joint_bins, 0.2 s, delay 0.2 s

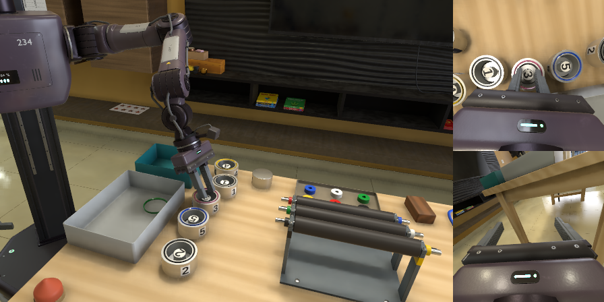R joints 7 58 -59 88 1 49 -135, 398 -144 664, 37 93 -7, 90 -38 -21, 110. L joints 106 46 -123 84 -58 -9 -29, 635 339 806, 40 18 -90, 40 -92 0, 27. Torso joints 604. Camera 1235 -18 1283, -73 51 -46, 55 83 4

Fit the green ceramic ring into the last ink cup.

128 128 128 128 128 128 128 255 136 132 133 154 121 121 131 61 128
